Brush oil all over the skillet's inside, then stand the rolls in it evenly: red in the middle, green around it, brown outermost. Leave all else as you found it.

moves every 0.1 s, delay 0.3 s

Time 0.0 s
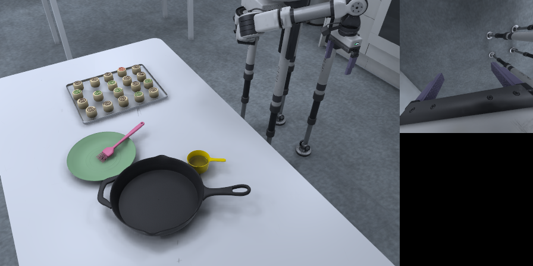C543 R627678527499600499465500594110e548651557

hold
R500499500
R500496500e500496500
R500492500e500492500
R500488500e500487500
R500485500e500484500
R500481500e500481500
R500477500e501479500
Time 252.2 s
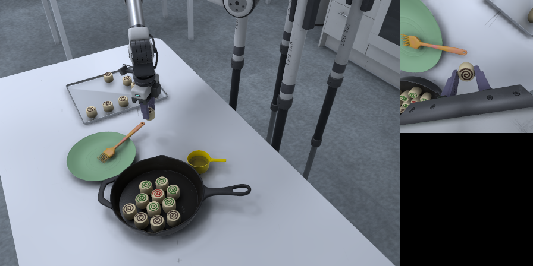C543 R458690468500600500528500596036e448596552

R525499435499491499500
R526499435499491499500
R525499436499490500500
R526499435500490501500
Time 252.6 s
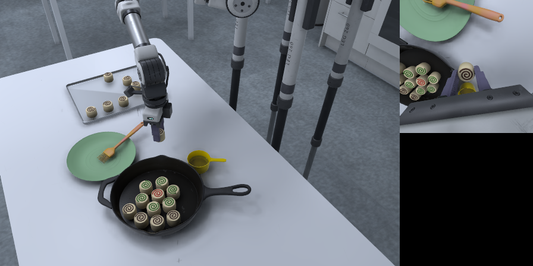C543 R468690442500600501515499599036e444600524

R526499435499491500500
R525501437499491500500
R521510445499492500500
R517519456499494500500
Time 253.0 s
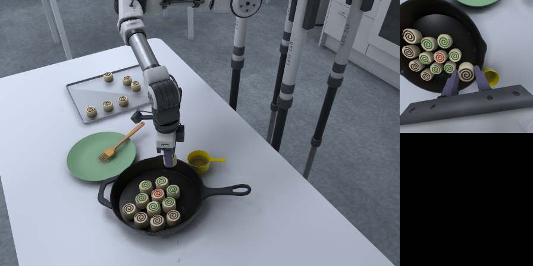C543 R479690416500600501502499600036e449605498

R509519475499497500500
R502512491
hold
R499502501
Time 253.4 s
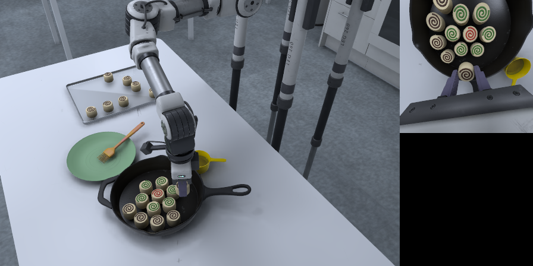C543 R488693394500600501491499600036e460611476

hold
hold
hold
R500509500
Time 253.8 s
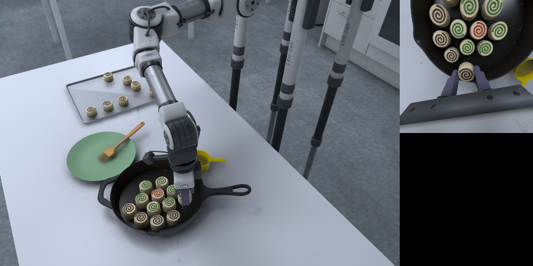C543 R489696391500600500490500599036e461613474

R501519500
R501526500501499500500
R500525499
R500520499
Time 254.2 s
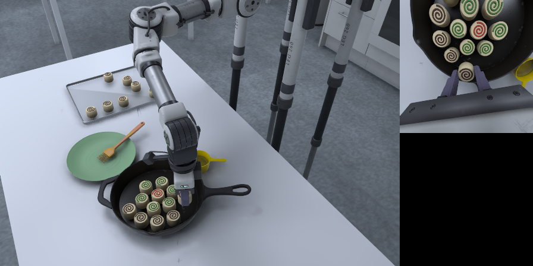C543 R489697391500600499490501599036e461614474

R500514500
hold
hold
R500500500
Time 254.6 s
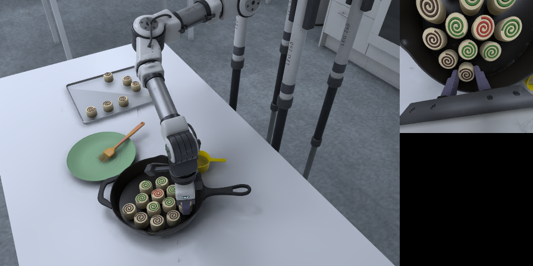C543 R489707391500600500489500599036e463619473

hold
hold
hold
R500500500500500500507
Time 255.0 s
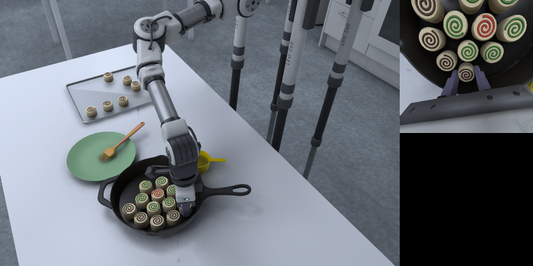C543 R489709391500600500489500599036e463620473

hold
hold
hold
hold
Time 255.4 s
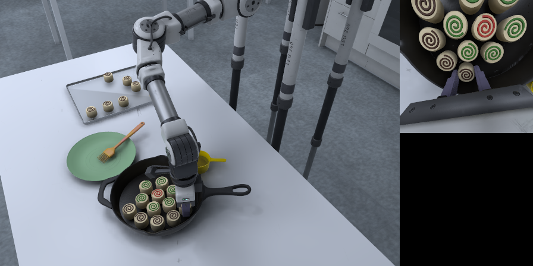C543 R489709391500600500489500599036e463620473

hold
hold
hold
hold
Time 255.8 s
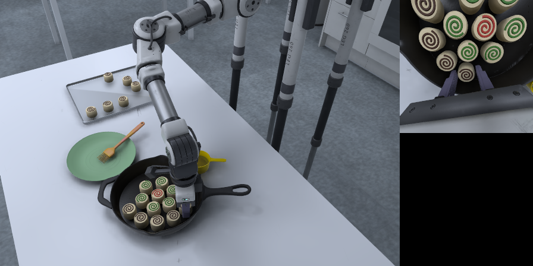C543 R489709391500600500489500599043e463620473

hold
hold
R500498500
R500493500
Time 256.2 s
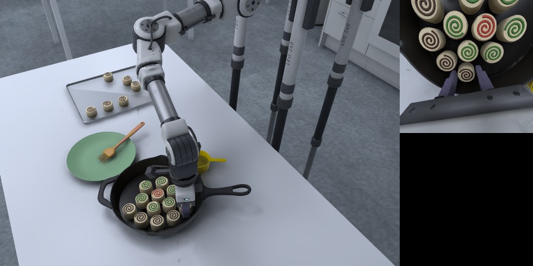C543 R489709391500600500489500599043e463620473

R500474501500501500500
R497457506500503500500
R487460525500512500500
R477477545500521500500
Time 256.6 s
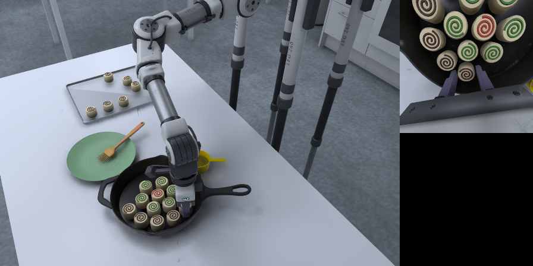C543 R489708391500600500489500599043e463619473

R469492559501527500500
R467498563501529500500e472491559
R467501564501530500500
R468502564500530500500
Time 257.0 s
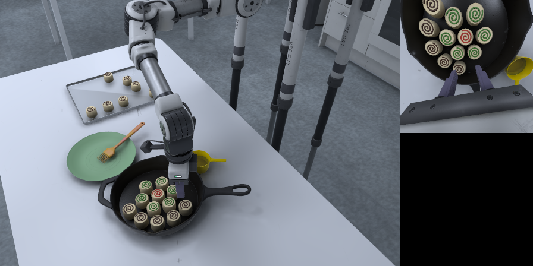C543 R485694400500600500504500600043e456610483

R467501563500530500500
R468500563501530500500
R468501563501530500500
R468501563501529500500
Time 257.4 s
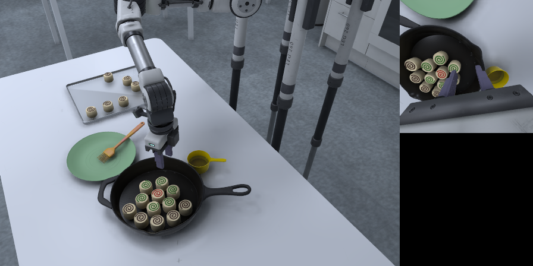C543 R472694425500600500544501590043e446606508

R467501563500529500500
R468500563500530500500
R468500563501530500500
R468500562501529500500
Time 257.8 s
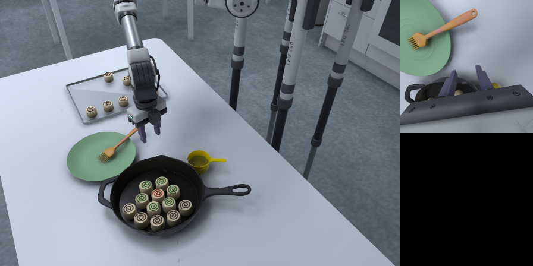C543 R459694451500600500577500564043e444601534

R468500562500529500500
R468500562500529500500
R468500563500529500500
R468502561501529500500
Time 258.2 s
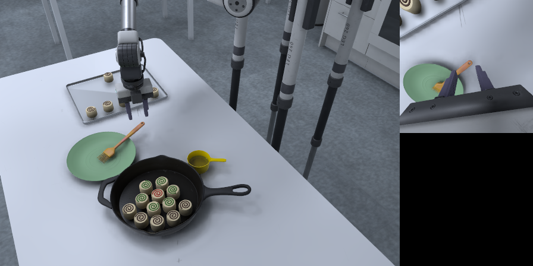C543 R446694476500600500596500528043e450597559

R472510555500526500500
R478518544500521500500
R487517526500512500500
R494511509
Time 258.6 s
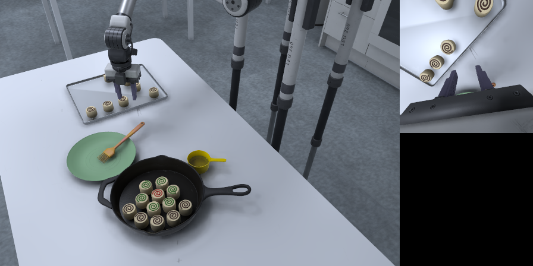C543 R433694501500600500599500487043e460595578

R499505500
hold
hold
hold
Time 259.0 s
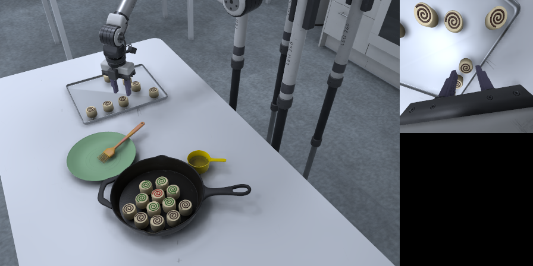C543 R426700513500600500595500467043e464598585

R499510498
R498520497
R498523498
R500517499
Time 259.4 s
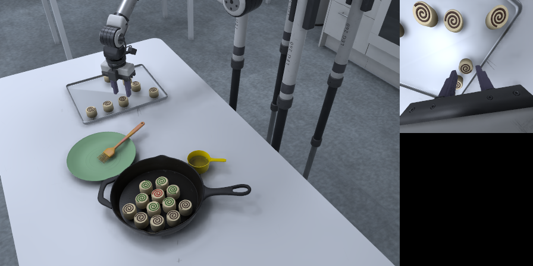C543 R427700513500600500595500468043e464598584

R500509500
hold
hold
hold
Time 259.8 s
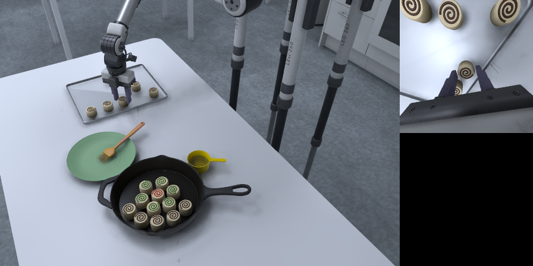C543 R426708512500600500595500468043e461603583

R500500500500500500493
hold
hold
hold
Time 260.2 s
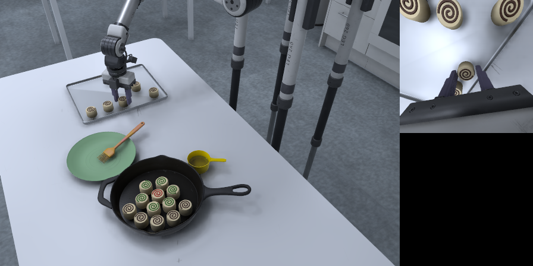C543 R426709512500600500595500468043e461604583

hold
hold
hold
hold
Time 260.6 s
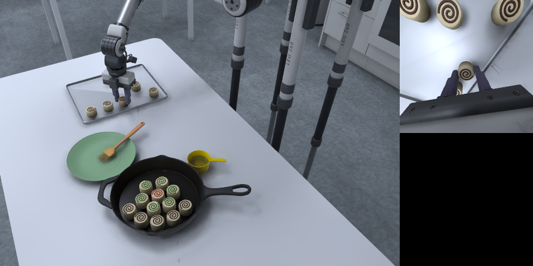C543 R426709512500600500595500468037e461604582

hold
hold
R500499500
R500498500
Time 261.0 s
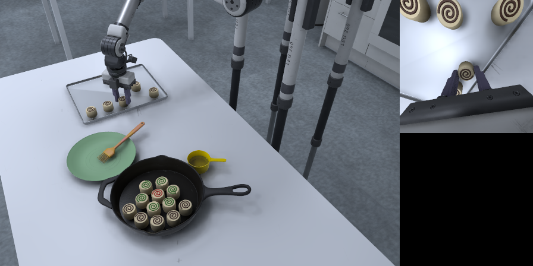C543 R426709512500600500595500468036e461604582

R500493500
R500486500
R502471496500501500500
R506454489500502500500
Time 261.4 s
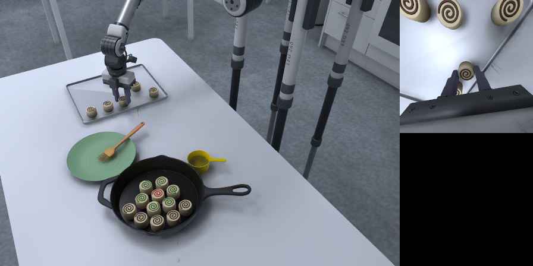C543 R426708512500600500595500468036e461603583

R516454474500504500500e500475492
R526472456500507500500e489487480
R534491443500509499500
R536499439501509499500
